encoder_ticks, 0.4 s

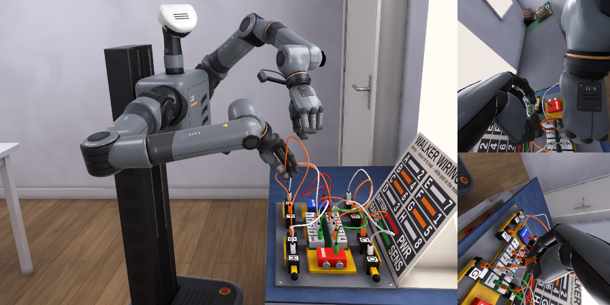R joints -13 81 16 117 -71 60 89, 461 -280 212, 55 -6 -83, -4 99 -10, 0, tips 17 40 122, 25 61 125, 6 53 123, -13 53 121. L joints 134 16 -117 67 -25 37 172, 503 -270 315, 0 0 -100, -52 85 1, 7, tips 17 -30 108, 25 -63 109, 6 -44 75, -13 -40 67. Torso joints 556. Base. Camera 610 -1358 623, -26 92 -30, 97 26 -5
1899,2967,2226,3376,1239,2735,3065,0,17,40,122,25,61,125,6,53,123,-13,53,121,3570,2232,712,2811,1765,2465,4010,7,17,-30,108,25,-63,109,6,-44,75,-13,-40,67,556,0,0,2048

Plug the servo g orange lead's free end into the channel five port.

1868,2871,2180,3359,1272,2683,3076,0,24,64,112,23,36,113,6,52,122,-13,54,121,3647,2401,653,3020,1819,2423,3941,7,18,-30,108,25,-63,109,6,-44,74,-13,-41,67,557,0,0,2048
